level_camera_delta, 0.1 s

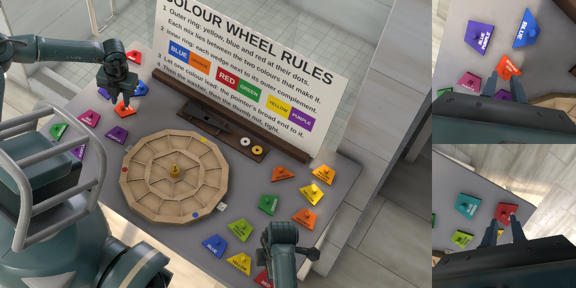R 186 1349 518, 0 100 -1, 11 -1 -99, 27. L -233 1351 1042, -1 100 0, 97 1 -26, 27. Base. Camera 1401, 3 83 55, 100 -4 0

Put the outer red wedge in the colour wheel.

R502519501 L500499500 B500500500
